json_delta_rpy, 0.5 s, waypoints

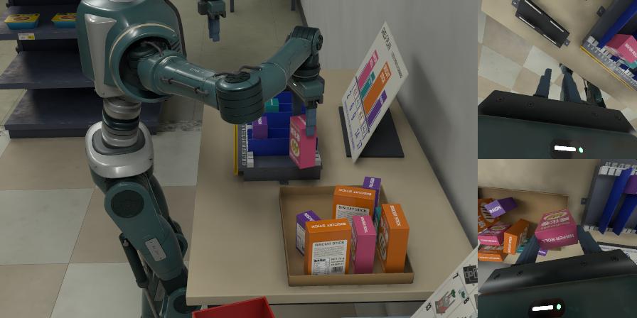R 391 -293 1087, 0 0 -100, -6 100 0, 69. L 315 330 1102, 0 0 -100, 12 -99 0, 24. Base. Camera -88 -1566 1797, 21 83 -51, 97 -26 -3

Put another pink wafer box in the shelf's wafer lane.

{"right": {"position": {"x": 26.9, "y": 187.6, "z": 27.6}, "rotation": {"roll": -0.1, "pitch": 0.3, "yaw": -7.7}, "grip": 0.59}, "left": {"position": {"x": -0.1, "y": 0.1, "z": 0.0}, "rotation": {"roll": -0.1, "pitch": 0.0, "yaw": 0.1}}}
